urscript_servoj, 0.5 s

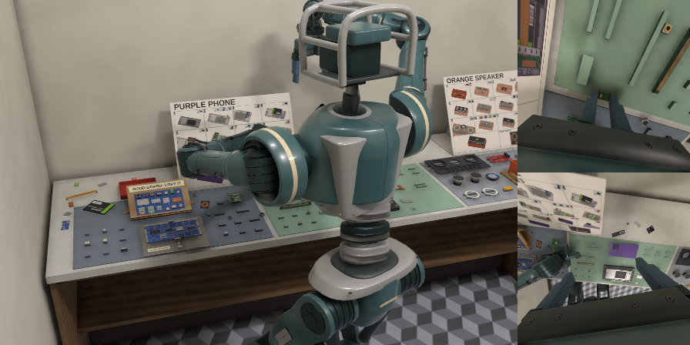R joints 138 43 -116 90 -56 99 -138, 447 -239 377, 0 0 -100, 0 -100 0, 110. L joints 72 8 -91 84 72 -85 -26, 428 -38 22, 0 0 -100, -97 24 0, 21. Torso joints 386. Base. Camera -837 886 953, 71 -51 -48, -58 -81 1
servoj([2.4045, 0.7436, -2.0280, 1.5788, -0.9851, 1.7199, -2.4024]) # right
rq_move(0) # right
servoj([1.2538, 0.1336, -1.5836, 1.4711, 1.2634, -1.4818, -0.4562]) # left
rq_move(206) # left
set_torso([0.386])
set_base([0.000, 0.000, 0.0000])

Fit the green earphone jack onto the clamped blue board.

servoj([1.2415, 0.1309, -1.5911, 1.4602, 1.2528, -1.4689, -0.4610]) # left
